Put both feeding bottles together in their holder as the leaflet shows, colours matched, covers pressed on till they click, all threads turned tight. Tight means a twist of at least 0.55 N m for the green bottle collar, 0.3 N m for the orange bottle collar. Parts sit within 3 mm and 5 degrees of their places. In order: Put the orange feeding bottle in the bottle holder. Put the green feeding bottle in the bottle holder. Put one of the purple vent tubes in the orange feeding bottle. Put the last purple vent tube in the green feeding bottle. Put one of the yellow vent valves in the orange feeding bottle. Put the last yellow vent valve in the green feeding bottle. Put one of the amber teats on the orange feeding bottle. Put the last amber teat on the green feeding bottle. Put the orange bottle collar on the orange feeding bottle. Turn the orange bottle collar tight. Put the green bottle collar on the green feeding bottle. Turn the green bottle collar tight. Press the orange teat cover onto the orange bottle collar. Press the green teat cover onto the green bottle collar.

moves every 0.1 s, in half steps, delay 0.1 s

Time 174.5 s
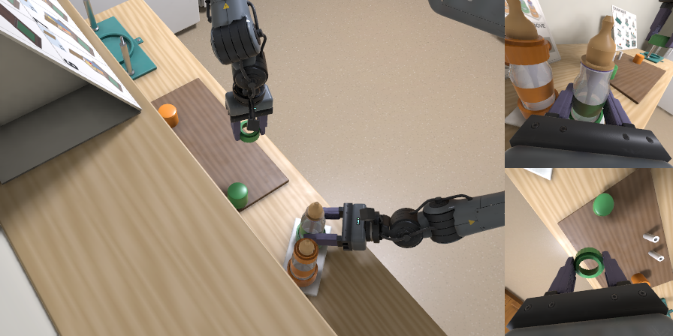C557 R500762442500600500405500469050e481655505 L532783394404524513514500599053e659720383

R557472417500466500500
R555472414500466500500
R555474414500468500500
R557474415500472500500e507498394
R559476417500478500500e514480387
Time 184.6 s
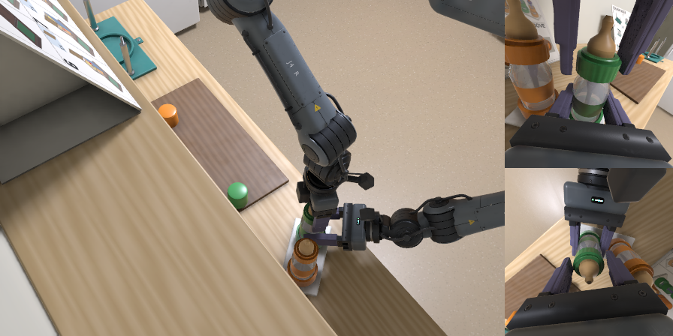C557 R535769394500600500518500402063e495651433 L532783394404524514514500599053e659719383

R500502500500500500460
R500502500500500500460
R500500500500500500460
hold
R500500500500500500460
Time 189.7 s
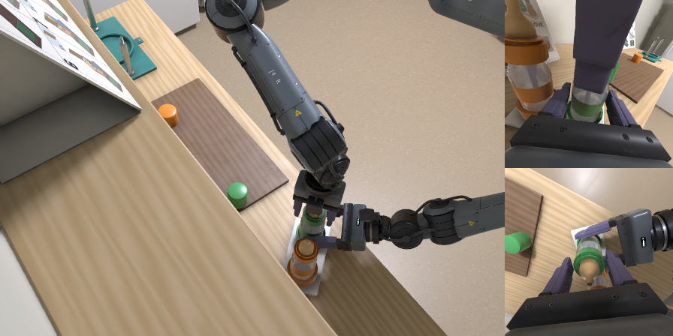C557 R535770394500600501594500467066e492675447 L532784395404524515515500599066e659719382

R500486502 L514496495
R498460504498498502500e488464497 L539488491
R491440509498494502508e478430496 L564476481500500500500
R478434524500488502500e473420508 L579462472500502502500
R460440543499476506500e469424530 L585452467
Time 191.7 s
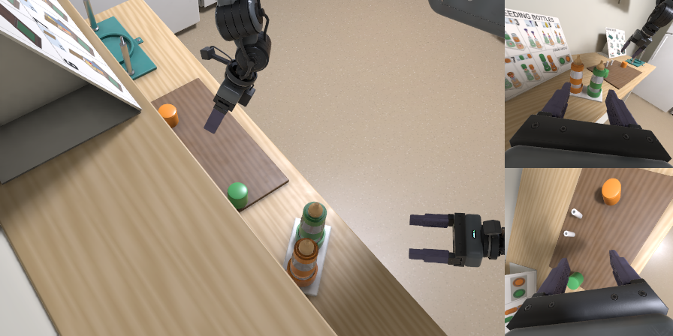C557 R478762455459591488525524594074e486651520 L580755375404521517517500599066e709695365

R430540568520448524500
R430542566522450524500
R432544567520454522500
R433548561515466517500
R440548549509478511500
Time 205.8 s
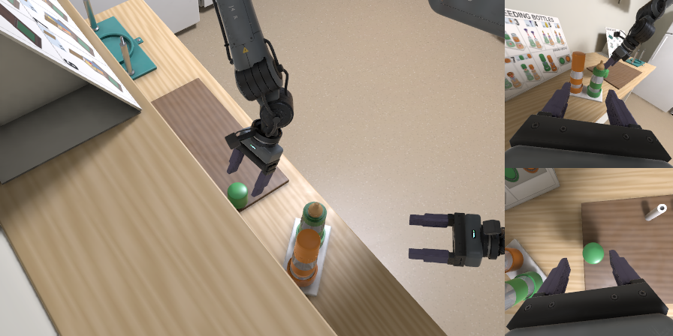C557 R495779420469591471432500574074e482668492 L580755375404521517517500599066e709695365

R496508502500500500500
R500500500
hold
hold
hold
R494516496
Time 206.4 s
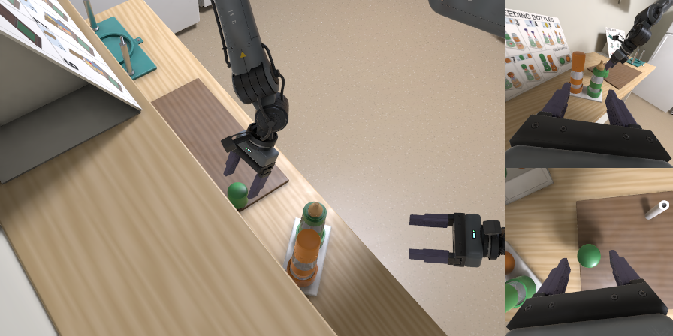C557 R494783421469591472433500574074e482669492 L580755375404521517517500599066e709695365

R491532489
R489538487e502514472
R489534489
R489528491 L500500500
R492522495
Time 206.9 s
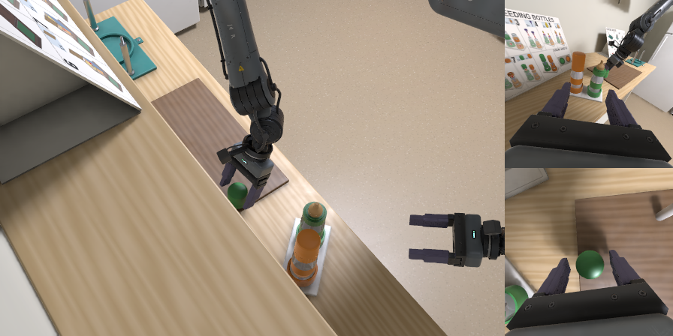C557 R491791418469591472433500574074e483672486 L580755375404521517517500599066e709695365

R496510496
hold
hold
R500500500500500500495
R500502500
hold
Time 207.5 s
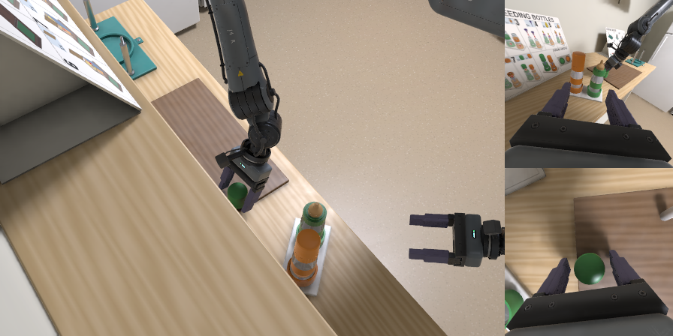C557 R490793417469591472433500574074e483674485 L580755375404521517517500599066e709695365

hold
R500500500500500500495
hold
R500500500500500500495
hold
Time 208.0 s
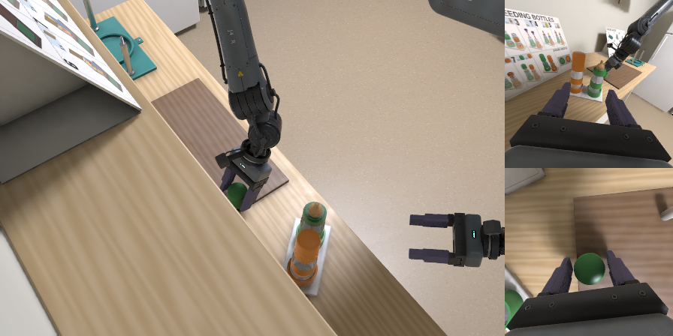C557 R490793417469591472433500574059e483674485 L580755375404521517517500599066e709694365

R500500500500500500495
hold
R500500500500500500495
hold
R500500500500500500495
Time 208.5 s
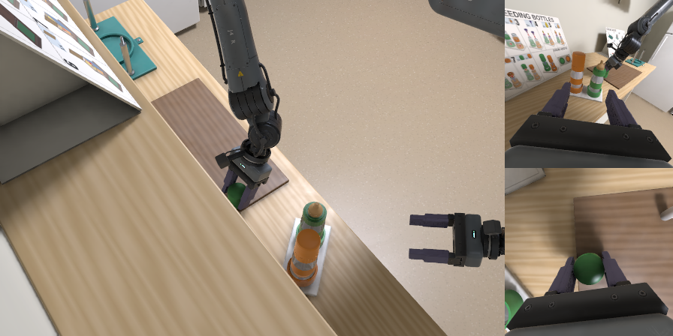C557 R491793417469591472433500574049e483674485 L580755375404521517517500599066e709694365

hold
hold
R500500500
R500500500500500500495
hold
R500500500500500500504
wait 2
R506476501
R514448497500496500500
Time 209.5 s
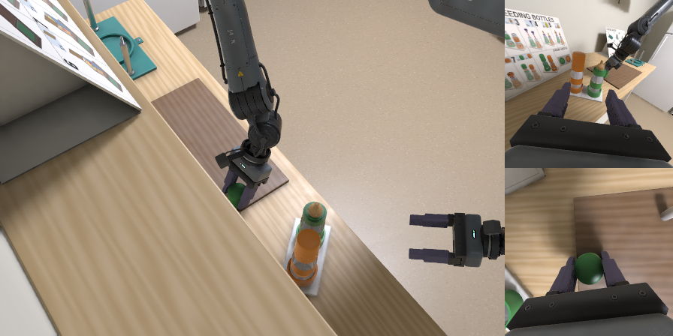C557 R491793418469591472433500574047e483674485 L580755375404521517517500599066e709695365

R535430493500488500500
R559424489502480498500
R575422486502474498500
R582426485502472498500
R584428483502470500500
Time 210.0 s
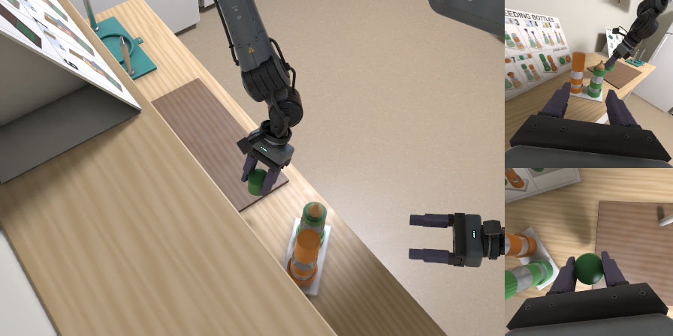C557 R505772415475591468421500562046e481667490 L580755375404521517517500599066e709695365

R584430481500470500500e494486473
R584432479500470500500e496488457
R586434477500470500500e499492442
R583440471500474500500e502498424
R573448468500480502500e506496408
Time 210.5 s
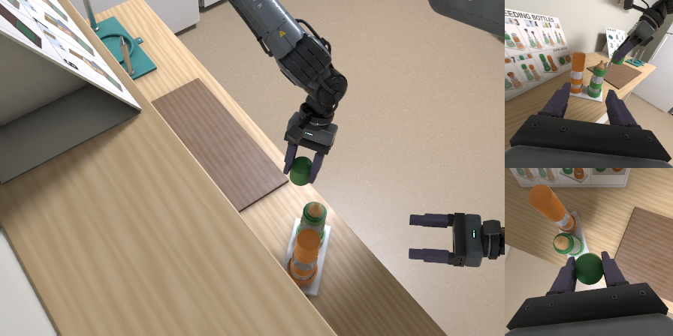C557 R529753410485591461407500537046e480664481 L580755375404521517517500599066e709694365

R549466468500488502500e509496420
R523486470500496500500
R507496483
R502498494
hold
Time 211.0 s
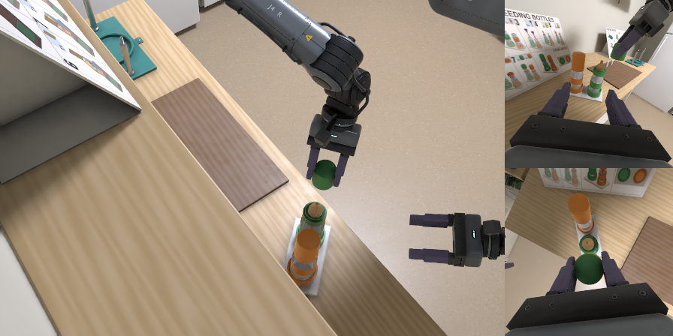C557 R538747403487591460405500530046e482663464 L580755375404521517517500599066e709695365

hold
R494504479
R487510461
R486514453
R486518457
R491528469
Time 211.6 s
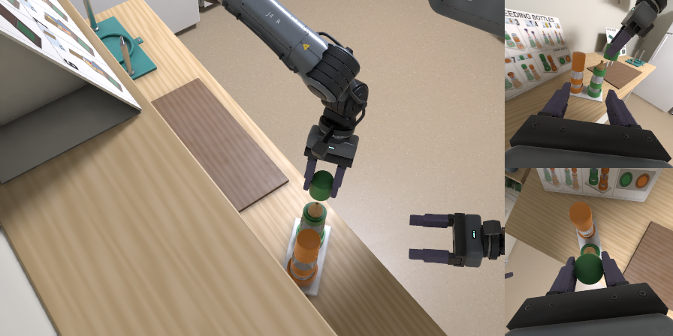C557 R535749396487591460405500530046e483664462 L580755375404521517517500599066e709694365

R493538483
R498540496
R500536500
R500528500
R500520500500500500504
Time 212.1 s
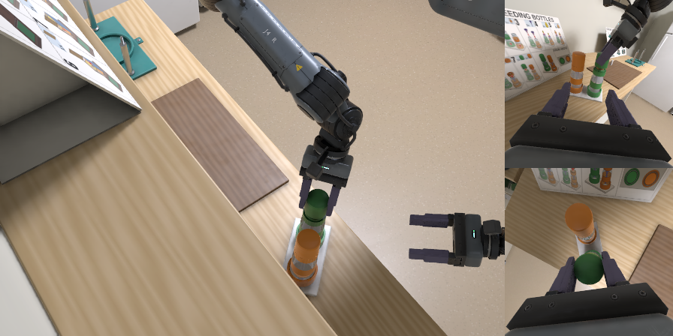C557 R534758391487591460405500530048e485669461 L580755375404521517517500599066e709694365

R500510500
R500504500500500500504
hold
R500502502500500500504
hold
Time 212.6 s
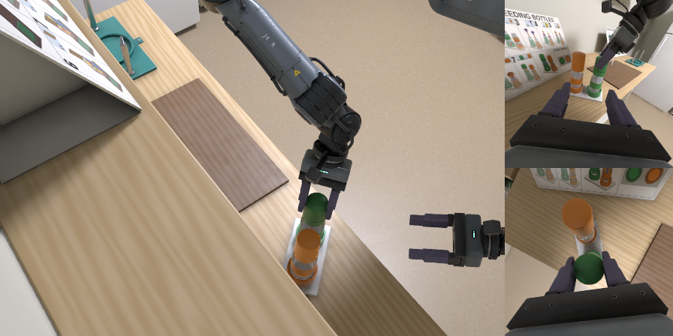C557 R534761391487591460405500530049e485670462 L580755375404521517517500599066e709694365

hold
R500506500
R500512500500500500504
R500516502
R500520502
R500522502
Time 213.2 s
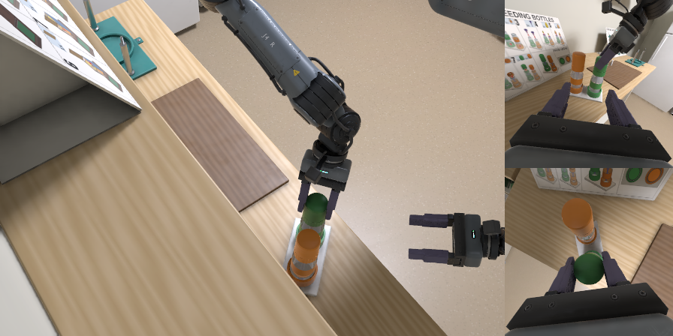C557 R534761391487591460405500530049e485670462 L580755375404521517517500599066e709694365

R500524502
hold
R500522502502500500504
R500514502
R500506502e501496494
R500498502e499492494
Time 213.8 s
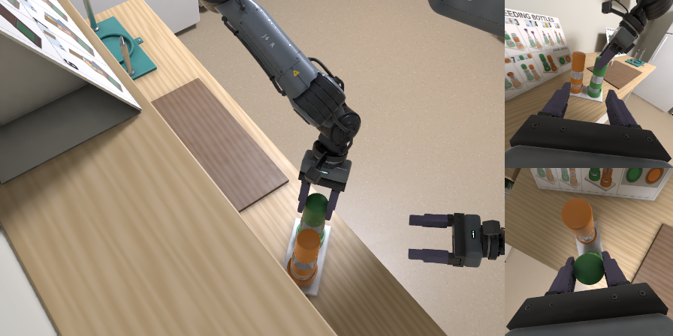C557 R534761391487590459405500530049e485670462 L580756375404521517517500599066e709695365

R500492502
hold
R500496502
hold
hold
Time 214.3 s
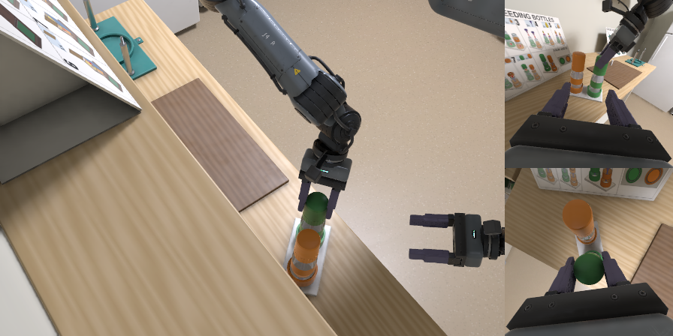C557 R534760391487591460405500530049e485669462 L580755375404521517517500599066e709694365

R500504500
R500508500502500500517
hold
R500502502
hold
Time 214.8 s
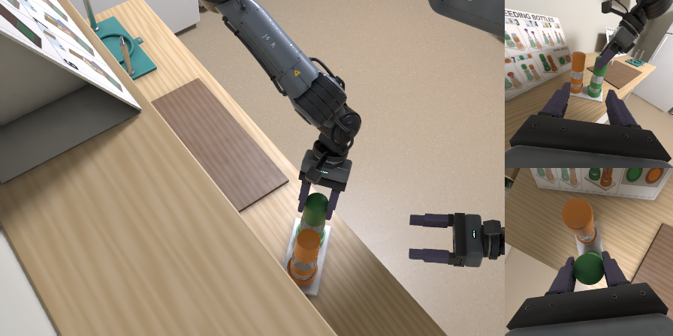C557 R534761391487591460405500530049e485670462 L580755375404521517517500599066e709694365

hold
hold
R500498500
R501482506
R505460514
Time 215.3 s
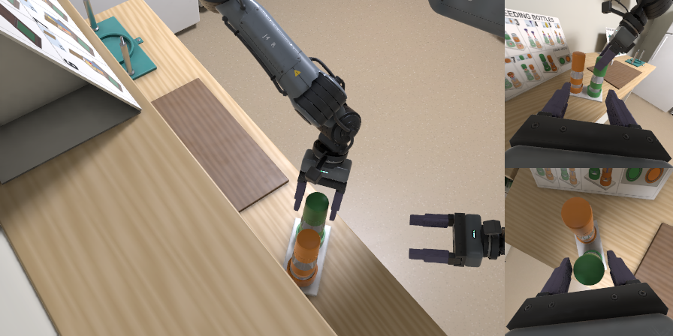C557 R534761392487591460405500530066e485670461 L580755375404521517517500599066e709694365

R504442522
R502432526
R489436533
R477444536500500500500
R464454543
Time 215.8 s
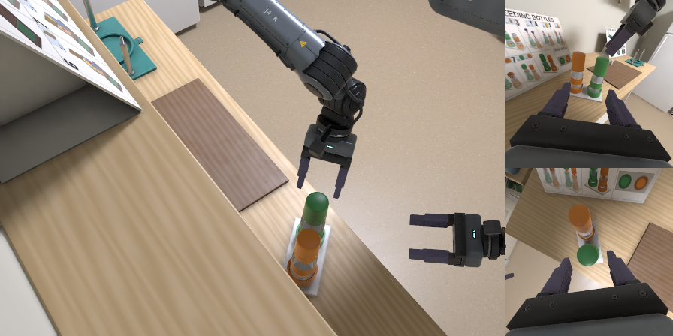C557 R534746398487591460405500530066e482662465 L581755375404521517517500599066e709694365

R456460542
R461470535
R472480524
R487490511
hold
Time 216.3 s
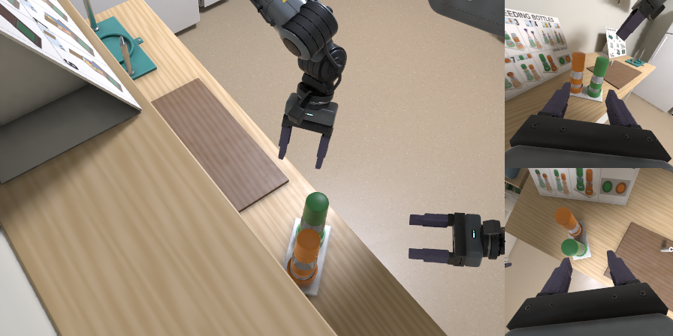C557 R524736408487591460405500530066e479655483 L580755375404521517517500599066e709694365

hold
hold
hold
hold
hold
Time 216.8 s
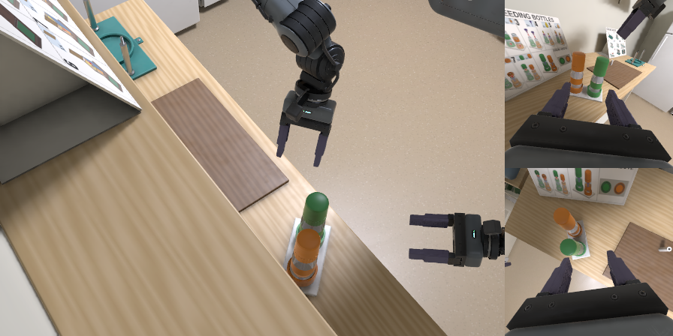C557 R524736408487591460405500530066e479655484 L580755375404521517517500599066e709694365

hold
hold
hold
hold
hold
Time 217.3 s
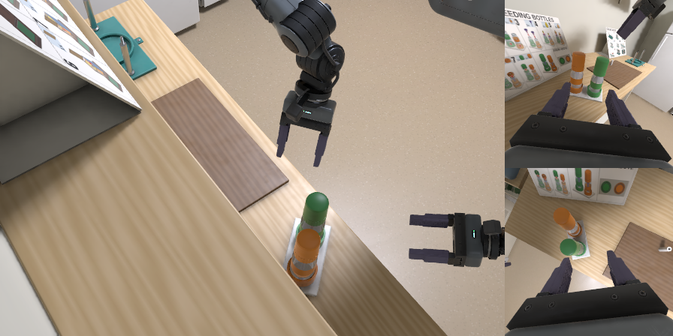C557 R524736408487591460405500530066e479655484 L580755375404521517517500599066e709694365

done
